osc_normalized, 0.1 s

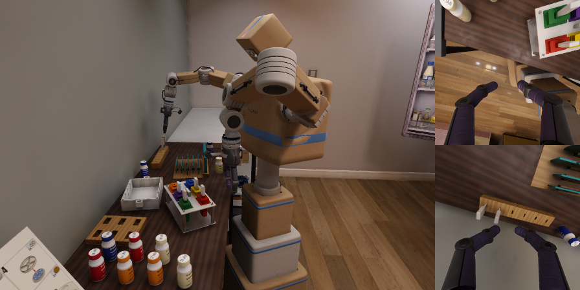R 356 -644 174, 21 -1 -98, 12 99 1, 25, tips 0 -21 146, 0 21 147. L 279 234 221, 0 0 -100, -9 -100 0, 34, tips 0 26 146, 0 -25 146. Base. Camera 596 1013 683, -31 -89 -35, -94 33 -1

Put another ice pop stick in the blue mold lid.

[-0.009, -0.110, -0.036, 0.001, 0.002, -0.089, 0.60, 0.000, 0.000, 0.000, 0.000, 0.000, 0.000, 0.000, 0.000, 0.000, 0.000, 0.000, 0.000, 0.45, 0.000, 0.000, 0.000, 0.000, 0.000, 0.000, 0.000, 0.000, 0.000]
